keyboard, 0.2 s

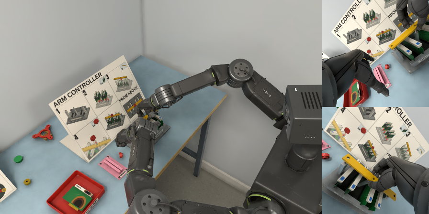R -64 849 792, 0 100 0, -82 0 58, 15, tips 13 24 104, 20 52 105, 5 52 105, -9 36 47, -17 33 44. L -121 837 631, 0 100 0, 80 0 -60, 61, tips 12 11 103, 12 -89 104, 6 -37 62, -8 -34 56, -17 -33 50. Base. Camera 1818, 0 70 71, 100 -1 0

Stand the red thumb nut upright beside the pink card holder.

R> f3 x15
